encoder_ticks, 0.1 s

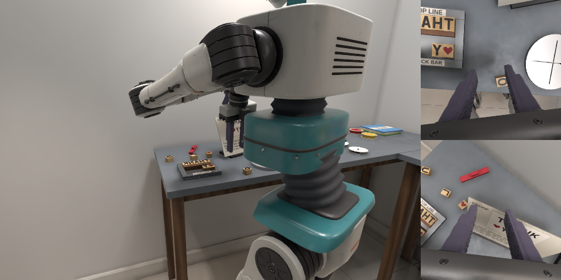R joints 110 51 -96 128 -100 78 69, 454 -158 1042, 45 9 -89, 18 -98 -1, 46. L joints 70 10 -84 124 -115 99 101, 290 -35 904, 15 -12 -98, -15 -98 9, 46. Torso joints 375. Base. Camera -264 559 1174, 73 -62 -29, -65 -76 -1
3295,2629,955,3507,912,2940,2832,46,2848,2163,1093,3462,734,3179,3200,46,375,0,0,2048

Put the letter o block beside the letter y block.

3318,2667,964,3487,930,2964,2837,46,2861,2082,1050,3389,801,3169,3236,46,375,0,0,2048
